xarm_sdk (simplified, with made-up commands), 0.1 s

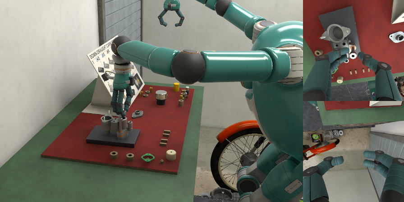R 540 -526 297, 1 0 -100, 100 1 1, 42, tips 0 -30 129, 12 29 130, -12 29 130. L 603 213 118, 0 -1 -100, -25 -97 1, 23, tips 0 19 146, 12 -19 146, -12 -23 147. Base. Camera 304 1259 610, 17 -91 -39, -98 -19 2
right.set_servo_cartesian([539.9, -526.0, 297.4, 179.6, 0.1, 90.5])
right.set_gripper_position(286)
right.move_thumb(0.0, -30.4, 129.0)
right.move_index(11.5, 29.0, 130.3)
right.move_middle(-11.5, 29.4, 130.4)
left.set_servo_cartesian([603.4, 213.1, 117.8, 179.4, 0.1, -14.3])
left.set_gripper_position(154)
left.move_thumb(0.0, 19.3, 145.6)
left.move_index(11.5, -18.6, 145.9)
left.move_middle(-11.5, -22.8, 147.5)
base.move(0.0, 0.0, 0.0)

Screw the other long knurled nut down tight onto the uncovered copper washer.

right.set_gripper_position(283)
right.move_thumb(0.0, -30.0, 129.0)
right.move_index(11.5, 28.9, 130.4)
right.move_middle(-11.5, 29.1, 130.3)
left.set_servo_cartesian([605.4, 213.5, 117.3, 179.9, -0.1, -16.1])
left.set_gripper_position(146)
left.move_thumb(0.0, 19.5, 145.6)
left.move_index(11.5, -18.7, 146.9)
left.move_middle(-11.5, -19.0, 146.5)
